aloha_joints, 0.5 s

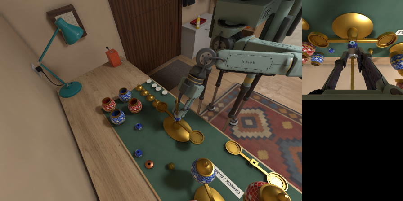R joints -85 98 75 140 100 74 123, 653 64 156, 54 -2 -84, 4 100 0, 26. Torso joints 612. Base. Camera 926 312 664, -34 -57 -75, -76 63 -14
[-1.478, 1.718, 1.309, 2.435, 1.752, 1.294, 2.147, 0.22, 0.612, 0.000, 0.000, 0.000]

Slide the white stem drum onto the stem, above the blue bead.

[-1.478, 1.718, 1.309, 2.436, 1.752, 1.295, 2.146, 0.39, 0.612, 0.000, 0.000, 0.000]
